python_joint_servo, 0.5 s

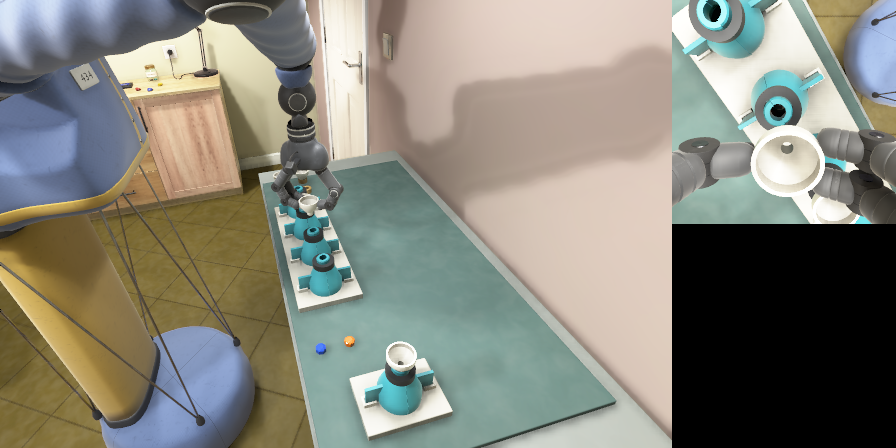R joints 107 38 -117 128 -69 0 27, 583 -163 170, 1 0 -100, -87 50 0, 38, tips 0 -30 158, 15 31 160, -15 30 160. Torso joints 764. Base. Camera 551 -954 668, 9 81 -58, 99 -16 -6
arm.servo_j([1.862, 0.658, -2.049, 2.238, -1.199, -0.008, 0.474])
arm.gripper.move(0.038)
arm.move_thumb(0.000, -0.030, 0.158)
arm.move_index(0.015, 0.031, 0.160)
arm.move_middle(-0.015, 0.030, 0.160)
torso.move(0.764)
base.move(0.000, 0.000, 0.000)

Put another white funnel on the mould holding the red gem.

arm.servo_j([1.850, 0.681, -2.077, 2.236, -1.189, -0.039, 0.444])
arm.gripper.move(0.023)
arm.move_thumb(0.000, -0.027, 0.157)
arm.move_index(0.015, 0.028, 0.159)
arm.move_middle(-0.015, 0.028, 0.159)
